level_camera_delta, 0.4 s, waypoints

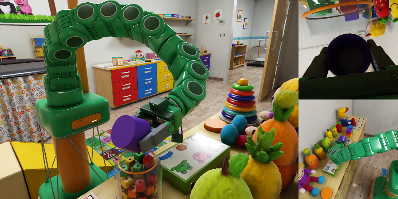R -42 209 364, -70 19 -69, 71 0 -71, 76. Camera 1174, -1 32 95, 100 2 0

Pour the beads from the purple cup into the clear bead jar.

R502494504506500494490
